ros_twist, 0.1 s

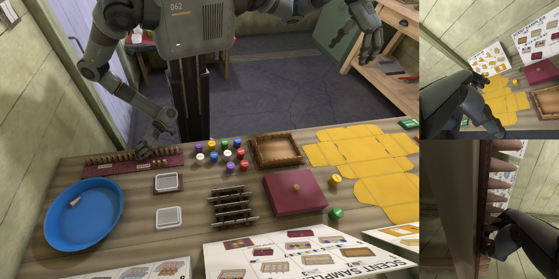R 236 -336 848, 6 -89 -45, 95 -10 31, 9, tips 17 28 124, 25 64 125, 6 44 75, -13 40 67. L 371 420 1226, 1 0 -100, -98 -17 -1, 96, tips 17 13 122, 29 -106 123, 6 -107 125, -18 -107 121. Base. Camera 796 -207 1551, -59 21 -78, 35 94 -1

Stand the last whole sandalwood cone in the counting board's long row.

right_twist: {linear: {x: 0.000, y: 0.000, z: 0.075}, angular: {x: 0.00, y: 0.00, z: 0.00}}
right_gripper: {position: 0.010}
right_thumb: {thumb_x: 0.000, thumb_y: 0.000, thumb_z: 0.000}
right_index: {index_x: 0.000, index_y: 0.000, index_z: 0.000}
right_middle: {middle_x: 0.000, middle_y: 0.000, middle_z: 0.000}
right_ring: {ring_x: 0.000, ring_y: 0.000, ring_z: 0.000}
left_twist: {linear: {x: 0.000, y: 0.000, z: 0.000}, angular: {x: 0.00, y: 0.00, z: 0.00}}
left_gripper: {position: 0.096}
left_thumb: {thumb_x: 0.000, thumb_y: 0.000, thumb_z: 0.000}
left_index: {index_x: 0.000, index_y: 0.000, index_z: 0.000}
left_middle: {middle_x: 0.000, middle_y: 0.000, middle_z: 0.000}
left_ring: {ring_x: 0.000, ring_y: 0.000, ring_z: 0.000}
cmd_vel: {linear: {x: 0.000, y: 0.000}, angular: {z: 0.00}}
